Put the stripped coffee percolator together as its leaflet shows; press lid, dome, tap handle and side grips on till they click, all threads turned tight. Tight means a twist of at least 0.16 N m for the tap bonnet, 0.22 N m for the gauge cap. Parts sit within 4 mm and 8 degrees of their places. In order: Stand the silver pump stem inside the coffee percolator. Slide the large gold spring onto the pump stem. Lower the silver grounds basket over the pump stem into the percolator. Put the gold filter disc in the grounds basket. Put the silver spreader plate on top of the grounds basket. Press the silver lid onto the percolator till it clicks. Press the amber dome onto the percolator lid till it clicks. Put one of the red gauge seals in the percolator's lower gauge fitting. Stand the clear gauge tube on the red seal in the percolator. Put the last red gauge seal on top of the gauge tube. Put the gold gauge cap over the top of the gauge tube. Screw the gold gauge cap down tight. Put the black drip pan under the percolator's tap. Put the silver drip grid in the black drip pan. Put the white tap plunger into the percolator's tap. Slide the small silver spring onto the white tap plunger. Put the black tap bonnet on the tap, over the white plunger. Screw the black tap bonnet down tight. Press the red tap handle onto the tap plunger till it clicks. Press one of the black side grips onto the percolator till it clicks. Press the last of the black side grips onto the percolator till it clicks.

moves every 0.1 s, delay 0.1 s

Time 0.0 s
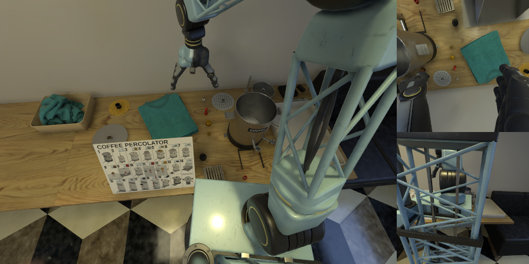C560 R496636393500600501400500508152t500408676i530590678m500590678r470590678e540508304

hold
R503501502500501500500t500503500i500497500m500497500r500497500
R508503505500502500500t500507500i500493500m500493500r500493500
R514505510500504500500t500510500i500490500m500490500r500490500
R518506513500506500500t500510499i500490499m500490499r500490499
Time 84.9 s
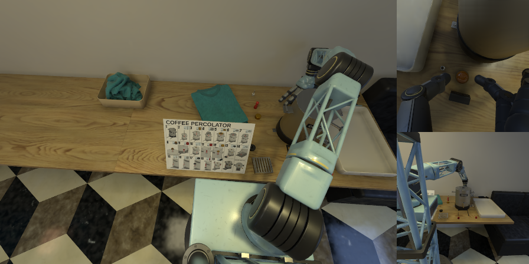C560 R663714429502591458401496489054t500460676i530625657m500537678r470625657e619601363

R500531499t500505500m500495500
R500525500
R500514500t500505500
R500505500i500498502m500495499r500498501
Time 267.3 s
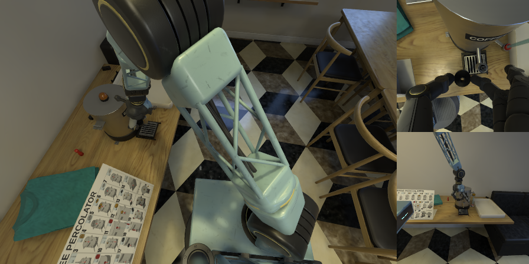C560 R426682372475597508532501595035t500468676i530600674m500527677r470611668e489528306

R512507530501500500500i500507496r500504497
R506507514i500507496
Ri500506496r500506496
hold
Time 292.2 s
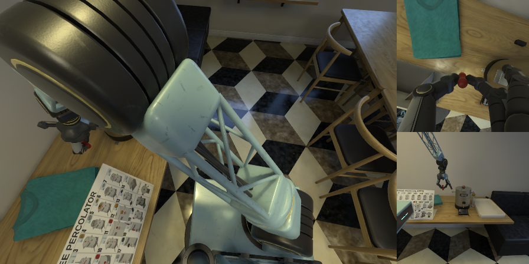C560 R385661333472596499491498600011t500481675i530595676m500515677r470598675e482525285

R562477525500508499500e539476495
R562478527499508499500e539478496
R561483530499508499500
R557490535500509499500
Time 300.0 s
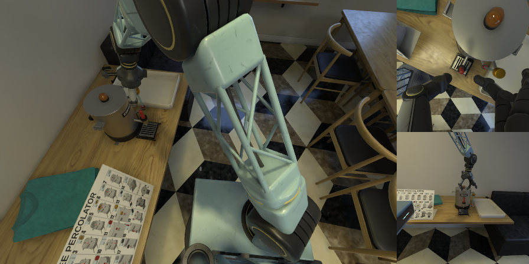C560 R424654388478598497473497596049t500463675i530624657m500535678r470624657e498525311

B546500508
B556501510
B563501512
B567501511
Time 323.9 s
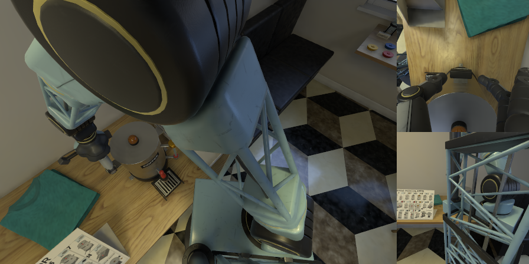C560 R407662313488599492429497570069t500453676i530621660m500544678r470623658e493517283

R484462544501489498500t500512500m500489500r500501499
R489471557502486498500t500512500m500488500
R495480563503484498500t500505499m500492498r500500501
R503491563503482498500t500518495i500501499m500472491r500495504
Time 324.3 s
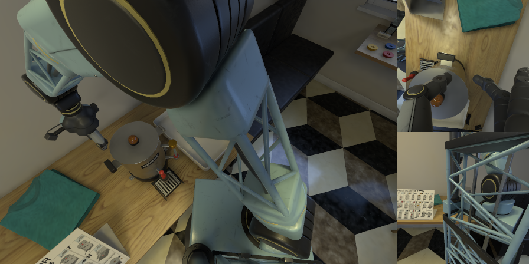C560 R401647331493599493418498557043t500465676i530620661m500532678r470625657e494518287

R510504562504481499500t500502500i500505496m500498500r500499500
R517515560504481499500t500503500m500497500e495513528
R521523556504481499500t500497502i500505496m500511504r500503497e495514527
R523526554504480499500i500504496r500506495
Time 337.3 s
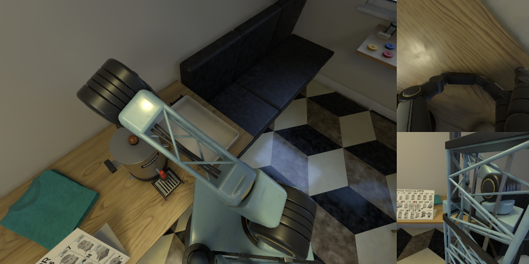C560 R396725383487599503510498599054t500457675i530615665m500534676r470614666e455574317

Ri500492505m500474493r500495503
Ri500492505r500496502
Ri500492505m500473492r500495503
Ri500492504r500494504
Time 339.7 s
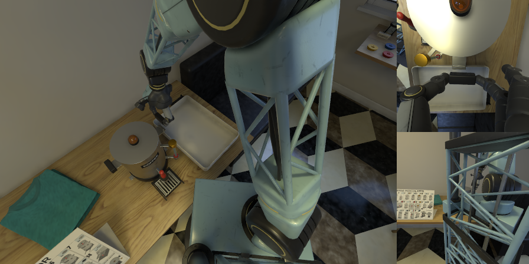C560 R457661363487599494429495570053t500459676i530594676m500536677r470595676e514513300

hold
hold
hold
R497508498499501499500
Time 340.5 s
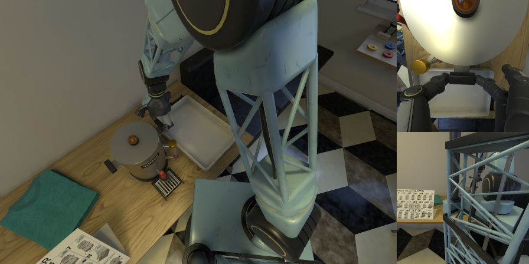C560 R456668360489599492429498571053t500459676i530594676m500536677r470595676e511515302

R500502500
R500500500
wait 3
R501501499
R501503499
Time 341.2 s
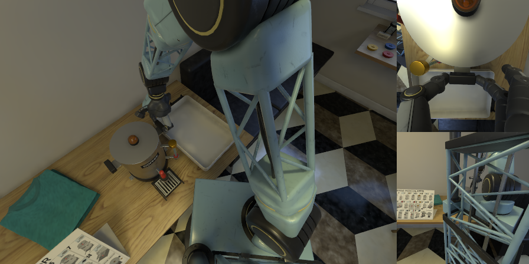C560 R455669360489599492429498571053t500459676i530594676m500536677r470595676e509515303

R500504499
R500503500
R500501500
hold
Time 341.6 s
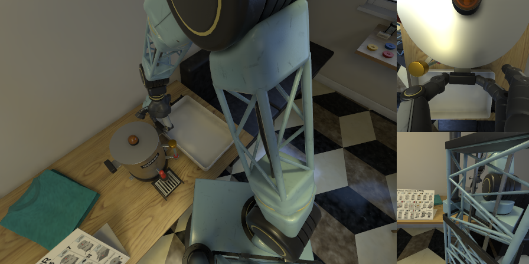C560 R455671360489599492429498571053t500459676i530594676m500536677r470595676e509516304

hold
R500504500t500531491i500503499m500456482r500502499
R500509500t500542484i500502499m500442469r500501499
R500511499t500543483m500440468
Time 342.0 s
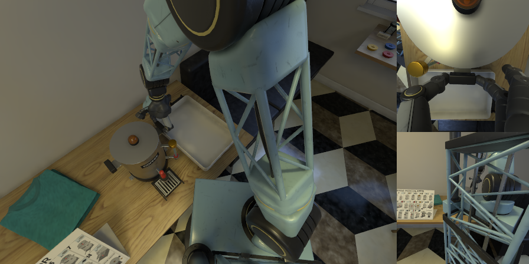C560 R455672360489599492429498571053t500460675i530596676m500536677r470596676e509516304

R500510499t500544483i500499500m500439467r500499500
R500513499
R499515499t500544482m500440468
hold
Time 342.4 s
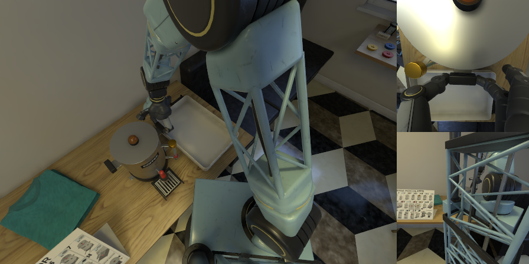C560 R455673360489599492429498571052t500461675i530595676m500536676r470595676e508517306

R499514500
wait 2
R499509500
R500505500
R500501500
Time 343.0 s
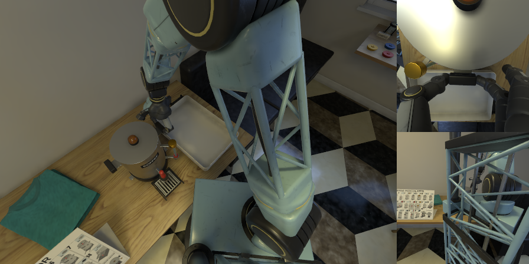C560 R455673360489599492429498571052t500461675i530595676m500536676r470595676e508517306

R500497500
R500497500
hold
hold
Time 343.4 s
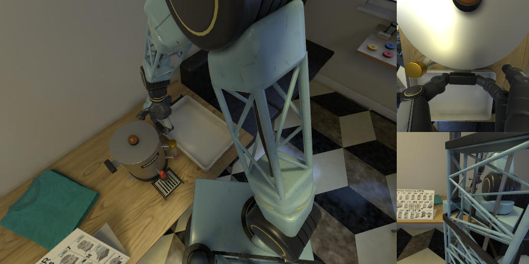C560 R456673360489599492429498571052t500460675i530595676m500536677r470595676e509517305

Rt500523494m500466489
Rt500501500m500499500
Rt500499500m500500501
hold
Rt500500499m500499500
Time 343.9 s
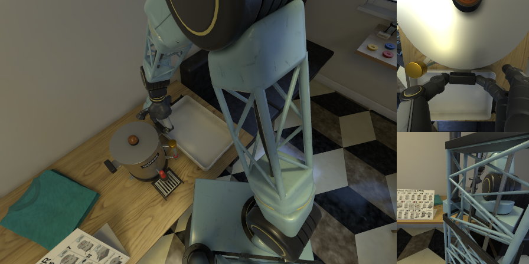C560 R455672360489599492429497571057t500458675i530595676m500538678r470595676e509516305

Rm500500499
Rt500496500i500502499m500504499r500502499
Rt500493500i500514493m500508499r500515492
Rt500492501i500520489m500508500r500517491
Rt500496501i500517490m500505501r500516490
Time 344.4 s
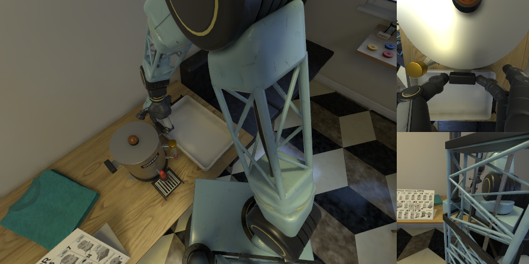C560 R455672360489599492429498571063t500455675i530599674m500542677r470599674e509516305

Rt500499501i500515489m500501501r500515489
Rt500501500i500511491r500513490
R500493500t500497500i500509493m500504500
R500481500t500495500m500506500
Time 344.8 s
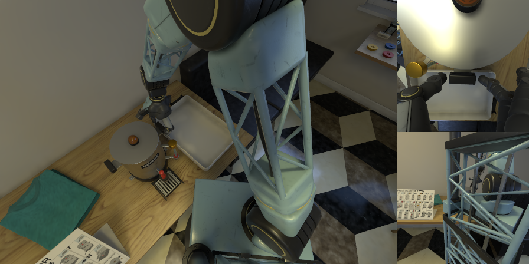C560 R455672360489599492429498571072t500451676i530619661m500546678r470620661e509517305

R504467501e512488482
R510456503t500496500r500501499
R514451498
R515449487
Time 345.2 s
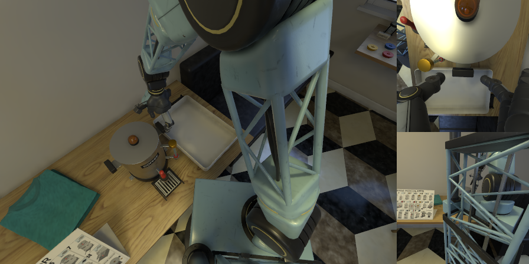C560 R457661361489599492429498571081t500447676i530625657m500551678r470624658e514512298

R513455480
R509464481
R505478488
R502490495
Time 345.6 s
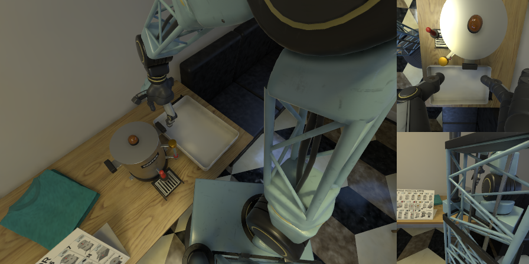C560 R462642355488599493429497571083t500446676i530625657m500552678r470625657e526505286

R501498499
hold
hold
hold
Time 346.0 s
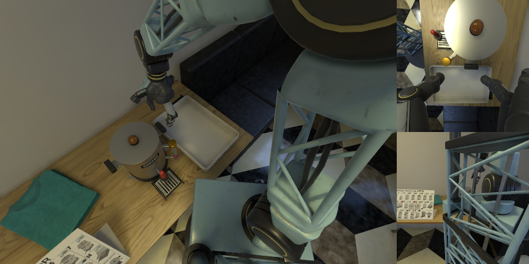C560 R463640353489599492429498571083t500446676i530625657m500552678r470625657e528504284

hold
hold
hold
hold
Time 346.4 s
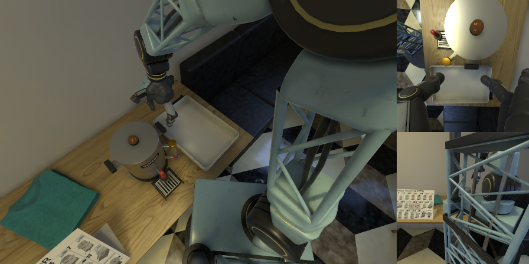C560 R463640353489599492429498571083t500446676i530625657m500552678r470625657e528504284

hold
hold
hold
hold
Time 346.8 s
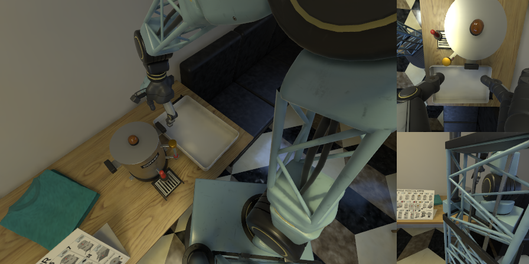C560 R463640353489599492429498571083t500446676i530625657m500552678r470625657e528504284

done
